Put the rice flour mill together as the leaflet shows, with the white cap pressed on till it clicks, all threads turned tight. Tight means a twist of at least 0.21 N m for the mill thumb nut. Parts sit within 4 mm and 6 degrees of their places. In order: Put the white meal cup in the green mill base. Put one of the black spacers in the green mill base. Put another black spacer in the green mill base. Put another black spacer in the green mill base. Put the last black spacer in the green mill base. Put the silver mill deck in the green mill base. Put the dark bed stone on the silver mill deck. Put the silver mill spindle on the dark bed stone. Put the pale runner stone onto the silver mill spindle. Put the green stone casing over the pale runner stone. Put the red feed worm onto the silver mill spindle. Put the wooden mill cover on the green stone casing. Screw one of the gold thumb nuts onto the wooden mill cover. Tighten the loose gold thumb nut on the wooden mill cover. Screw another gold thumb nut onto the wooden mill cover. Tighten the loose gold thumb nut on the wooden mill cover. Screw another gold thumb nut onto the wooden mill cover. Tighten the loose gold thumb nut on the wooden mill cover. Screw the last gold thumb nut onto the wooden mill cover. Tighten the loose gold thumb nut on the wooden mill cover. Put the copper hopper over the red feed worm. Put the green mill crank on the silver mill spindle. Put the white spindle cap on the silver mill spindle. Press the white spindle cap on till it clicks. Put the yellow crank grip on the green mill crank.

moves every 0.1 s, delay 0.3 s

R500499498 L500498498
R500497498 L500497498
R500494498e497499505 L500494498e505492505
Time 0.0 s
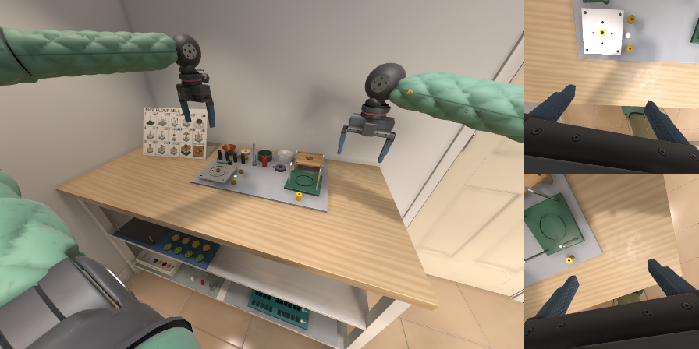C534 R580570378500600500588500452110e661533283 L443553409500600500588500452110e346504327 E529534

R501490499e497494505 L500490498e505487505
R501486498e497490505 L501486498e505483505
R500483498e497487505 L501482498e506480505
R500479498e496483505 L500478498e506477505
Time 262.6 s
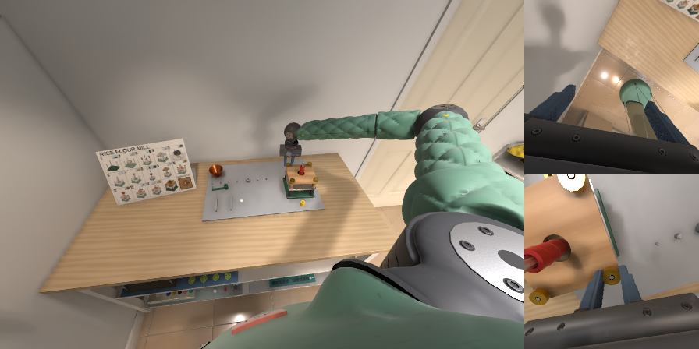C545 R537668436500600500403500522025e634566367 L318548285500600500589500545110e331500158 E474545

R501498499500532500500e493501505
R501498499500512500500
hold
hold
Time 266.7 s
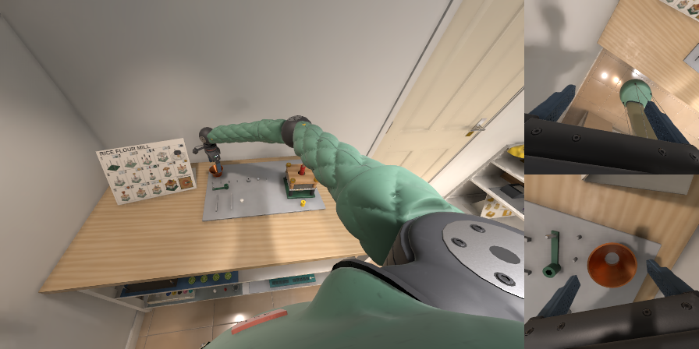C545 R429682447500600500439500579106e534586388 L319548284500600500589500545110e332500157 E474545

R502511499
R502506499
R501502499
hold
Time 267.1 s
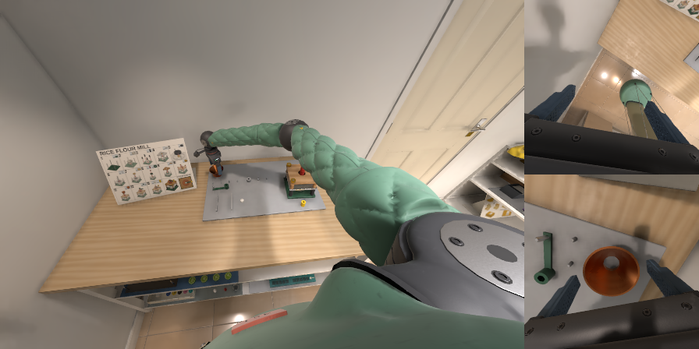C545 R429689447500600500439500579106e533589387 L319548284500600500589500545110e332500157 E474545

hold
R502498500501500500460
R502498500500500500460
R502498500500500500460
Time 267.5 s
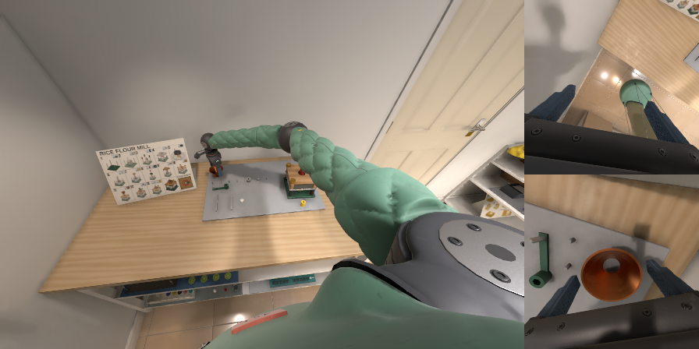C545 R429691447500600500439500579106e532590386 L319548284500600500589500545110e332500157 E474545

R501499499500500500490
R502497499500500500490
R502490499500500500490
R505481499
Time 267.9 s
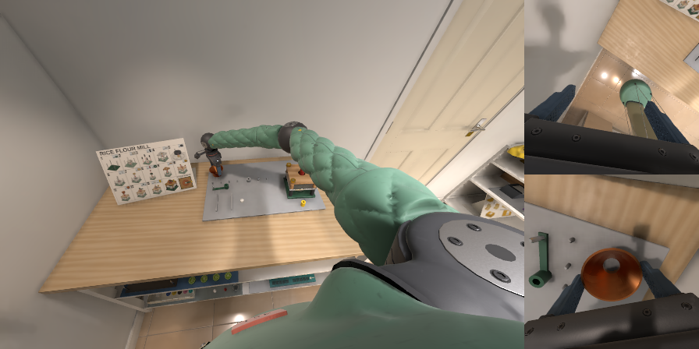C545 R429691448500600500439500579087e532590386 L319548284500600500589500545110e332500157 E474545

R517473496
R531469492e530482508
R542469491
R545470490
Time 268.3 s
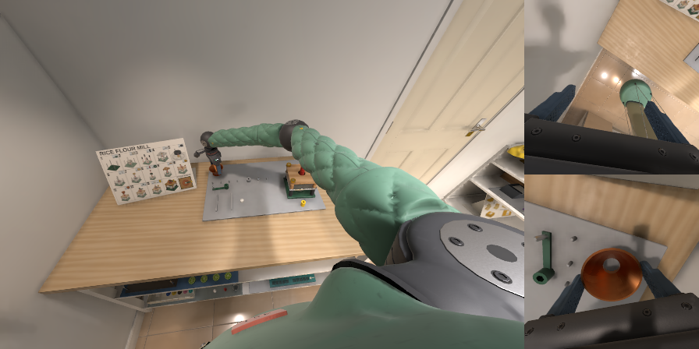C545 R431686447500600500439500579087e538586388 L319548284500600500589500545110e333500157 E474545

R547472490
R546474490
R546476490
R546476490
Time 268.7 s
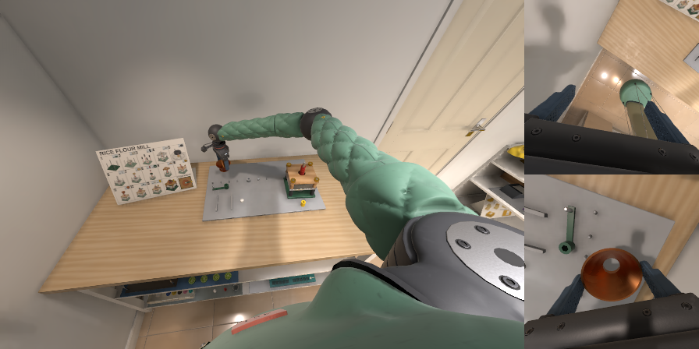C545 R448673443500600501439500579087e560576392 L319548284500600500589500545110e332500157 E474545

R548476490
R548478489
R549478489e541487491
R549478489e539486490
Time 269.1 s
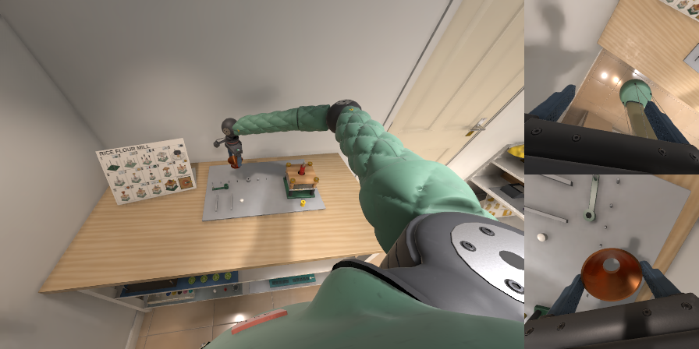C545 R467663439500600501439500579087e582570390 L319548284500600500589500545110e332500157 E474545

R549478489
R548480490
R549480490
R549480489
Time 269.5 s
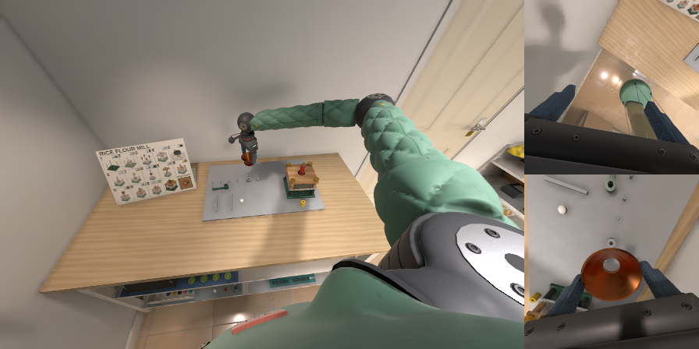C545 R487654435500600500439500579087e602564385 L319548284500600500589500545110e331500157 E474545

R548481489
R549481489
R548483489e534492479
R550483489e534492477
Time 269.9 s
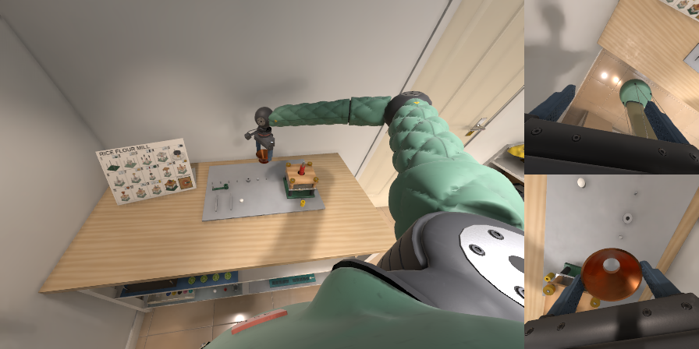C545 R508646431500600500439500579087e622560376 L318548284500600500589500545110e331500157 E474545

R550484489e534493475
R549486489
R548488489
R547490490
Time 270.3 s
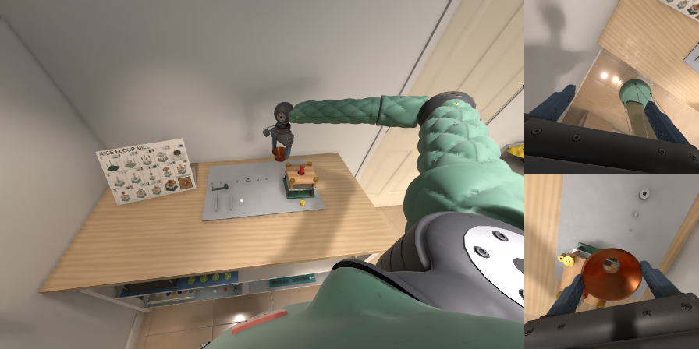C545 R529639427500600500439500579087e640556364 L318548285500600500589500545110e331500158 E474545

R538497492
R524504494
R511504497
R503501499
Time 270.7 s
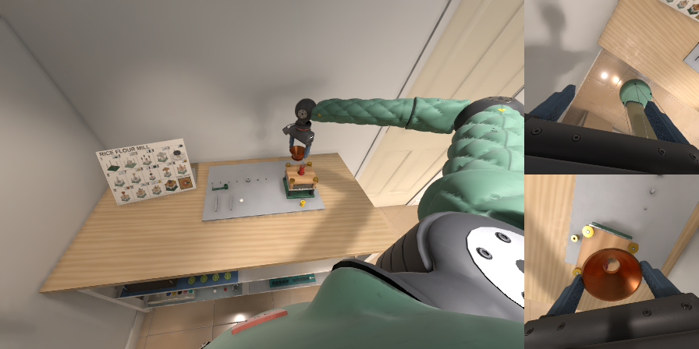C545 R549634423500600500439500579087e653556351 L318548285500600500589500545110e330500158 E474545

hold
hold
hold
hold
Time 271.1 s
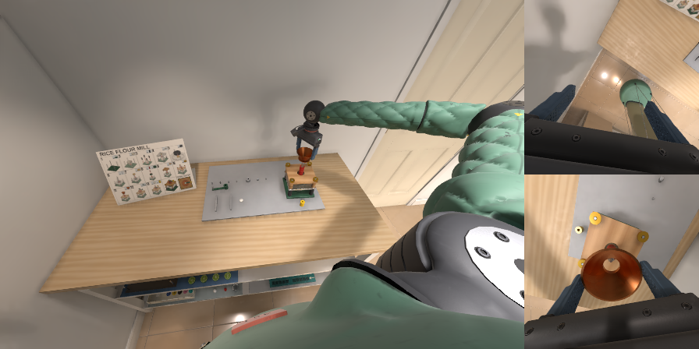C545 R553636422500600500439500579087e655556350 L318548285500600500589500545110e330500159 E474545

R501497498
R501498498
hold
hold
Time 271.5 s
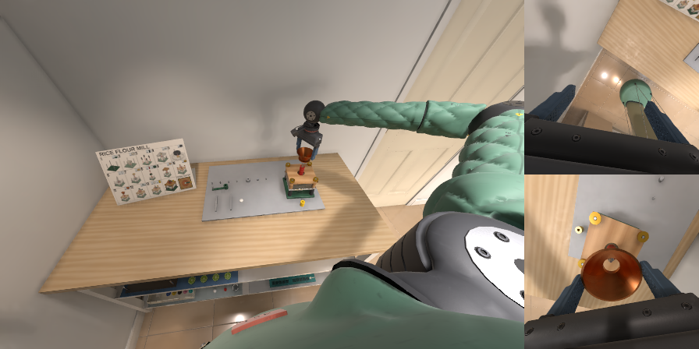C545 R554636422500600500439500579087e655556349 L318548285500600500589500545110e330500158 E474545

hold
hold
R500505499
R500514499
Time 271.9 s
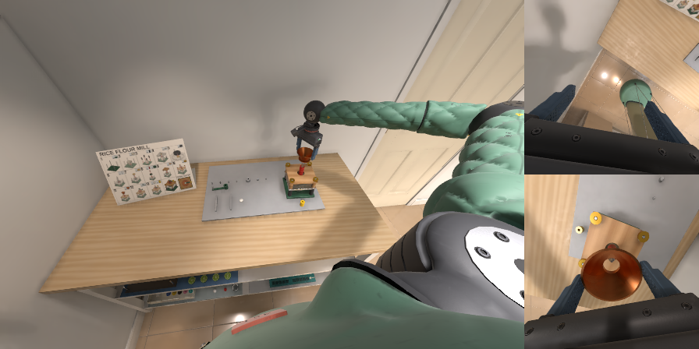C545 R554636422500600500439500579087e655556349 L318548285500600500589500545110e330500158 E474545

R500522499
R500528499
R500530499
R500531499e492505509
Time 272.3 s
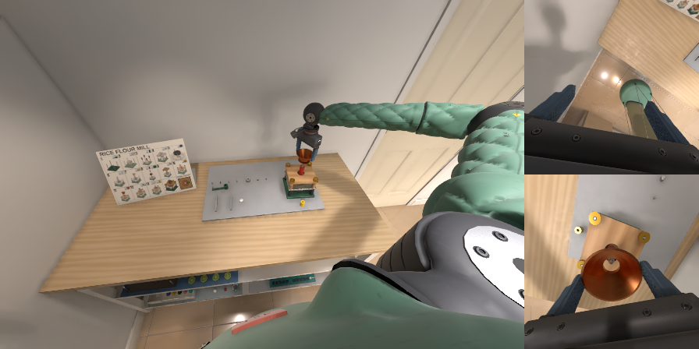C545 R554641422500600500439500579087e654557350 L318548285500600500589500545110e330500158 E474545

R500525499e490504510
R500516499
R501508498
hold
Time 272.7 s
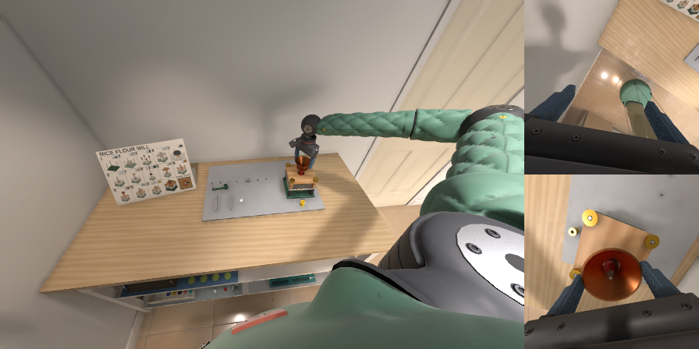C545 R553654422500600500439500579087e652560353 L318548285500600500589500545110e330500158 E474545

hold
hold
hold
hold
